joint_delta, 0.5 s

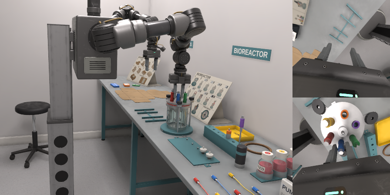R joints 104 4 -116 97 -63 11 102, 499 -48 210, 0 0 -100, 98 -17 0, 27. L joints 122 43 -121 121 -72 15 97, 455 307 308, 0 0 -100, -92 -39 0, 60. Torso joints 806. Base. Camera -116 -1385 552, 30 92 -24, 95 -30 5

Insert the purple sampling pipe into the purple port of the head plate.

R564532515520483557504500 L501499501499499502500500 T499 B500500500
